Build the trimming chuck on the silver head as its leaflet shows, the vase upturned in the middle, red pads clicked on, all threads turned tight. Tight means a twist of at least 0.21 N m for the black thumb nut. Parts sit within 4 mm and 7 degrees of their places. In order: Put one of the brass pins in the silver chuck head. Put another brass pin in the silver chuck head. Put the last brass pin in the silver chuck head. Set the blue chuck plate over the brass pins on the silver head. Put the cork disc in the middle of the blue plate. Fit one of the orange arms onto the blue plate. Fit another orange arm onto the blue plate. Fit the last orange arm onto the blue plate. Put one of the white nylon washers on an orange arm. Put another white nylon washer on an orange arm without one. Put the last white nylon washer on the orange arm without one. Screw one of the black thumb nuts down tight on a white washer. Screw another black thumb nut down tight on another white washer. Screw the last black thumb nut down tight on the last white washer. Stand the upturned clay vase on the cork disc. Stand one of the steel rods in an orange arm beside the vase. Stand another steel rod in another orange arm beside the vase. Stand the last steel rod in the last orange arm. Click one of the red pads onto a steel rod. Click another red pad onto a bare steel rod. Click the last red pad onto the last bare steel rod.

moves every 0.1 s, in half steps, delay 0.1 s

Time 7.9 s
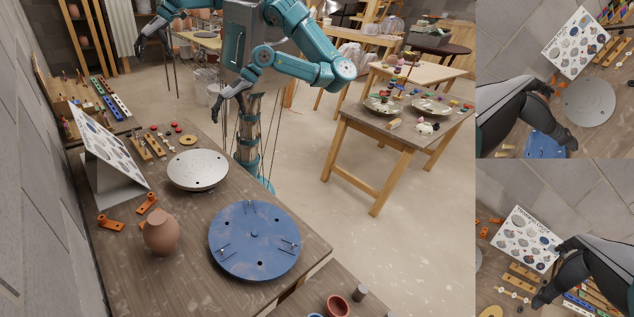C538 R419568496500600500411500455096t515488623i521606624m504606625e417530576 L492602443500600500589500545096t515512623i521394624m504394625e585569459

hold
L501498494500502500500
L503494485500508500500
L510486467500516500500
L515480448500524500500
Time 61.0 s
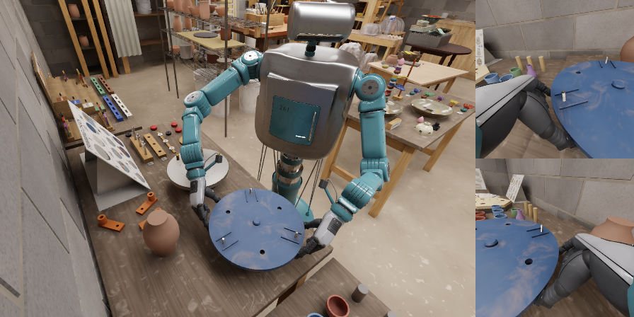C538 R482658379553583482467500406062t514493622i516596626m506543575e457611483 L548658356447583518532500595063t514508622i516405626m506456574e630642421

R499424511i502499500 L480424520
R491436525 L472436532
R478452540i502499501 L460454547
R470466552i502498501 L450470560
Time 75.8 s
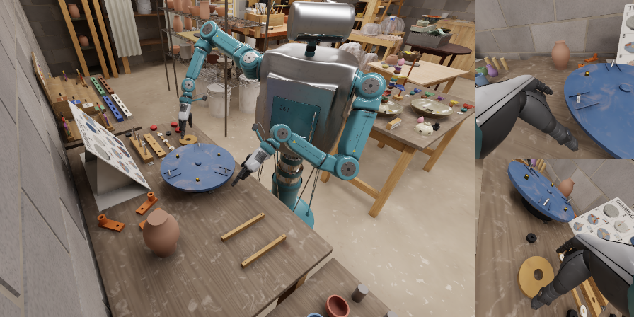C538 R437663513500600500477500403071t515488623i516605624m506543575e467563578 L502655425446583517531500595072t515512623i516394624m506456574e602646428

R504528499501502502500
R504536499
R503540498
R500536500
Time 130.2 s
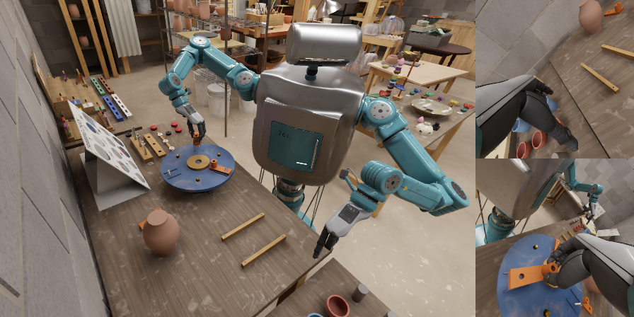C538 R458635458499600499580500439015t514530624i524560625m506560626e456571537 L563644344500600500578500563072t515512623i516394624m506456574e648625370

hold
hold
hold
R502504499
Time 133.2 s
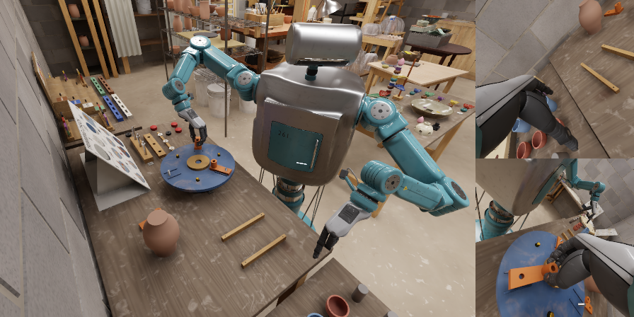C538 R459640458498600496578499437015t514530624i524560625m506560626e457571537 L563644344500600500578500563072t515512623i516394624m506456574e648625370

R501508502
R500510500
R499510498
R500510500
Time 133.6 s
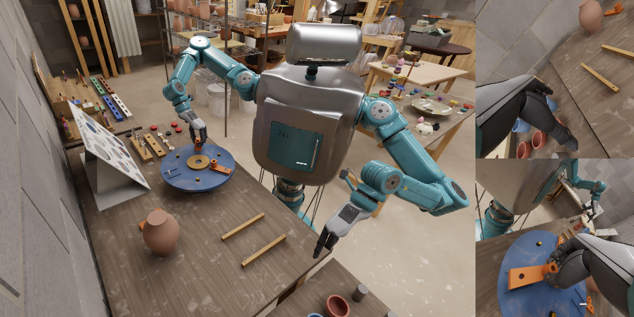C538 R459642458498600496578499437015t514530624i524560625m506560626e457571537 L563644344500600500578500563072t515512623i516394624m506456574e648625370

R500510500
R500510500
R500510500
R500510500
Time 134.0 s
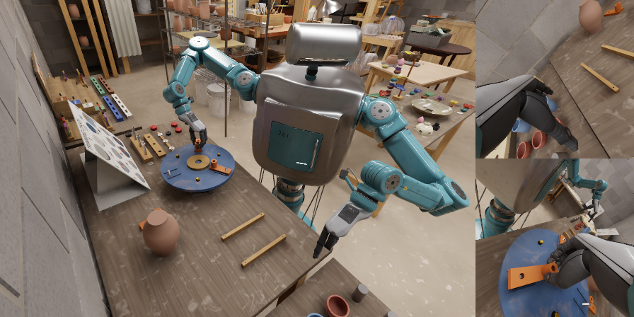C538 R459644458497600496578499438015t514530624i524560625m506560626e456571537 L563644344500600500578500563072t515512623i516394624m506456574e648625370

R500512500
R500512500
R500510500
R500508497503498500500
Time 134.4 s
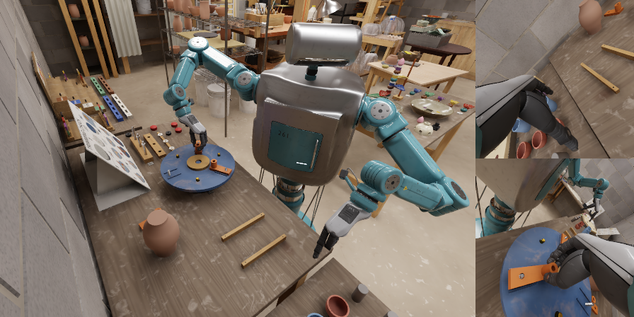C538 R459647458498600496578499437015t514530624i524560625m506560626e455572536 L563644344500600500578500563072t515512623i516394624m506456574e648625370

R500508497506498501500
hold
hold
R500500500
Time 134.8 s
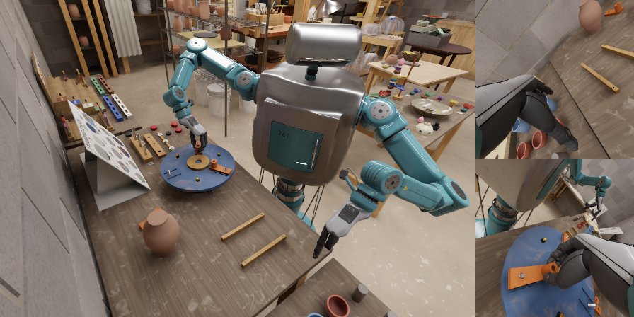C538 R459648458497600498579501438015t514530624i524560625m506560626e454572535 L563644344500600499578500563072t515512623i516394624m506456574e648625370

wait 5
R500498500
R498494501497502500500
R501492504493502501500
R501490507491502502500
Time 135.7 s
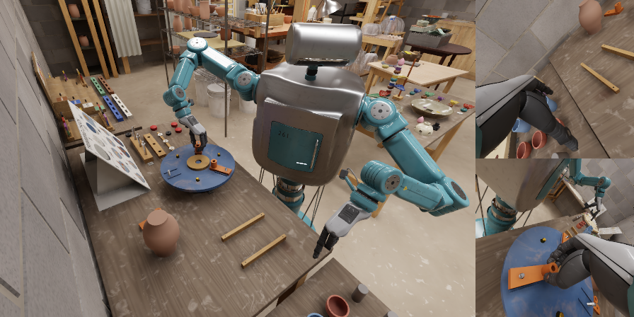C538 R459647458497600496578500437015t514530624i524560625m506560626e456572536 L563644344500600500578500563072t515512623i516394624m506456574e648625370

R501492507491500502500
R499494506493500501500
hold
hold
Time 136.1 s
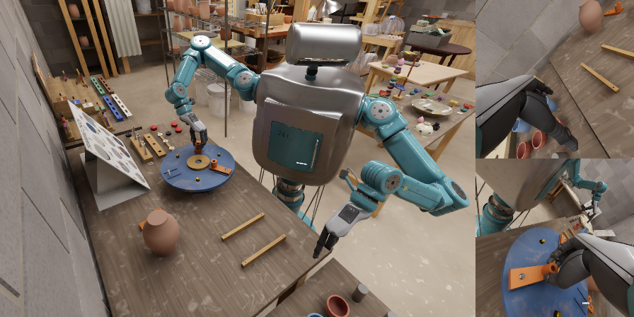C538 R459645459496600491578497437015t514530624i524560625m506560626e458571539 L563644344500600500578500563072t515512623i516394624m506456574e648625370

R500500500500500500500
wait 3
R500500500502500499500
R500502500504500499500
R500504500504500499500
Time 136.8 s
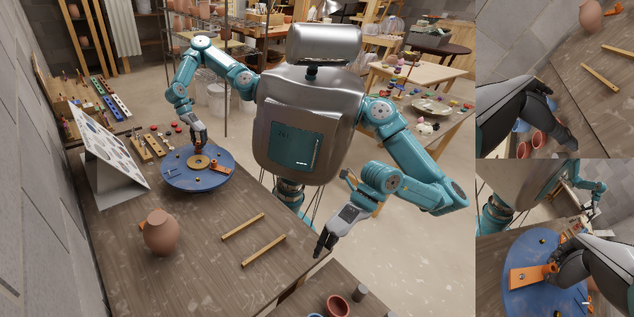C538 R459645459497600492578498437015t514530624i524560625m506560626e458571538 L563644344500600499578500563072t515512623i516394624m506456574e648625370

R500504500504500499500
R499504498506500498500
R499506498507500499500
R500508500
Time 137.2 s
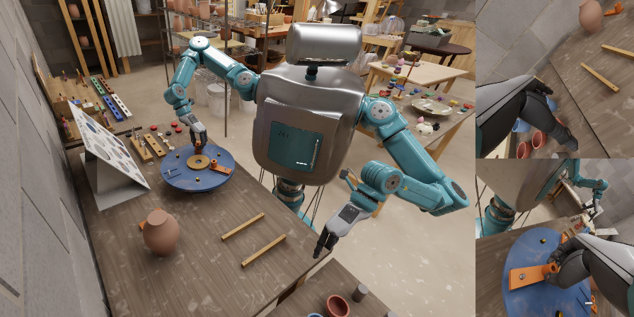C538 R459647459498600496578499437015t514530624i524560625m506560626e456572537 L563644344500600500578500563072t515512623i516394624m506456574e648625370

R500510500503500500500
R500500500500500500500
R498496501500500500500
hold
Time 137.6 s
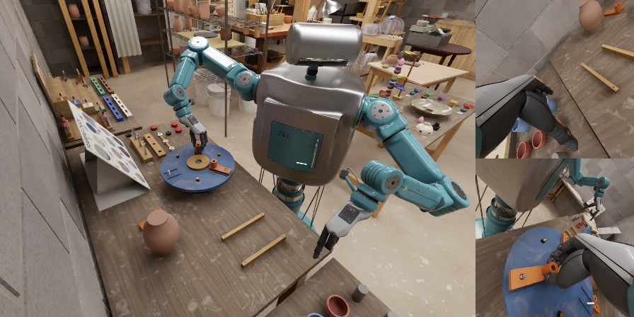C538 R459647459497600497578500437015t514530624i524561625m506560626e456572536 L563644344500600500578500563072t515512623i516394624m506456574e648625370

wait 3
R500498500
R500494500
R500492500500500497500
R501494502499500496500
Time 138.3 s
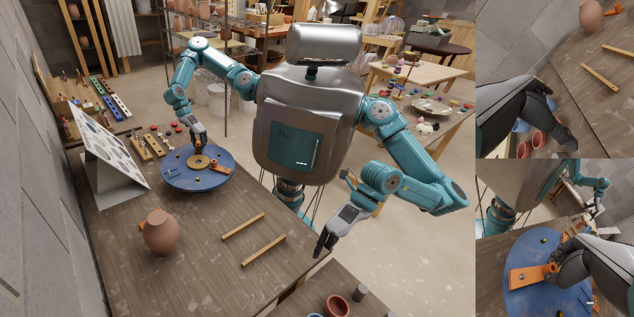C538 R459646459498600497578500437015t514530624i524561625m506560626e456571536 L563644344500600500578500563072t515512623i516394624m506456574e648625370

hold
R498498501499502498500
hold
hold
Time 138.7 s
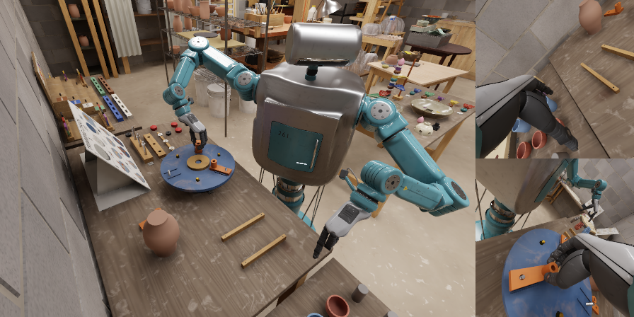C538 R459645459500600496577498437015t514530624i524561625m506560626e456572537 L563644344500600500578500563072t515512623i516394624m506456574e648625370

hold
hold
R500500500500502500500
R498502501499502498500
R498506501499502498500
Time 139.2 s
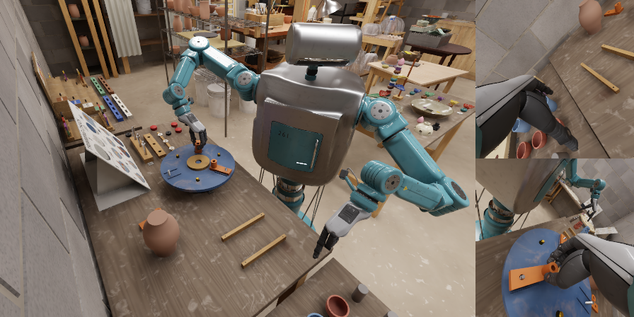C538 R459645459500600496577497436015t514530624i524561625m506560626e456571537 L563644344500600500578500563072t515512623i516394624m506456574e648625370

R498508501
R501510502502502499500
R500510500503502500500
R500508500503500500500
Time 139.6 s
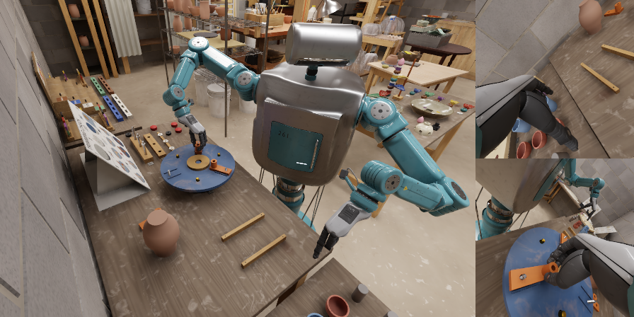C538 R459647459501600496576497435015t514530624i524561625m506561626e456572536 L563644344500600500578500563072t515512623i516394624m506456574e648625370

R500504500503500500500
hold
hold
Rt503512497i499494498m500493497
Rt501504499i500498499m500498499
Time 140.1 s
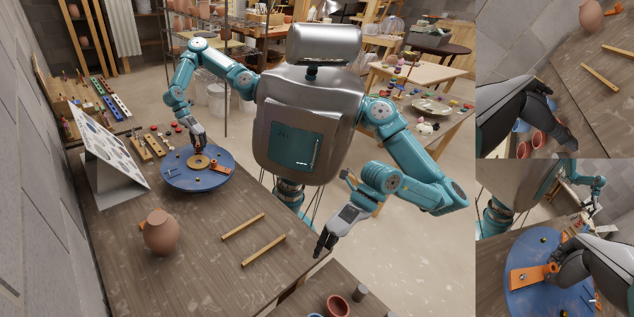C538 R459648459500600498576498435017t514529624i525562625m506562626e455572536 L563644344500600500578500563072t515512623i516394624m506456574e648625370

Rt500499500i500501500m500501500
Ri500501500m500501500
Rt500498500i500502500m500502500
Rt500498500i500502500m500502500
Rt500494500i500506500m500507500
Rt501493500i499508500m500510499
Rt501495500i499507500m500508499
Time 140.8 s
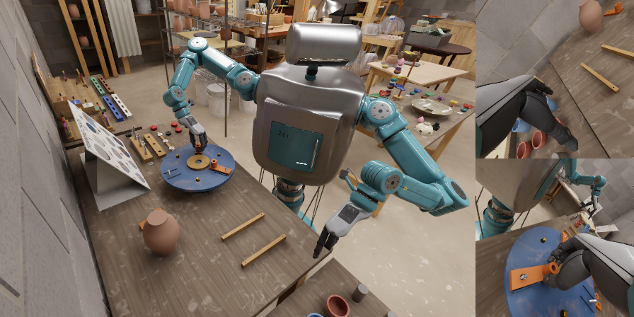C538 R459648459500600498576498435030t514524624i525568625m506569626e455572536 L563644344500600500578500563072t515512623i516394624m506456574e648625370

Rm500504499
hold
Ri500501500
Rm500499500
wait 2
R500494500t500494500i500506500m500506500
R500486500t501493500i500507500m500507500
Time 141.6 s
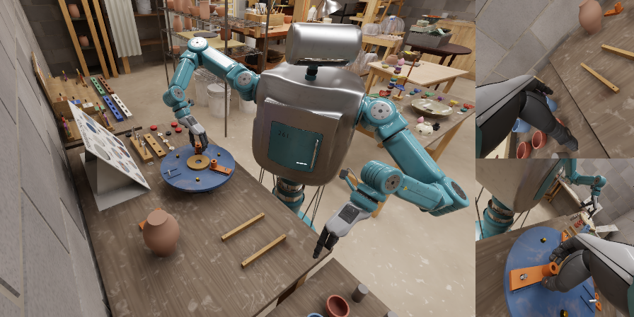C538 R459648459500600498576498435036t515521624i524572625m506572625e455572536 L563644344500600500578500563072t515512623i516394624m506456574e648625370

R500474497500502500500
R498464494500506500500t500497500
R494462487500514500500
R493468478500522500500
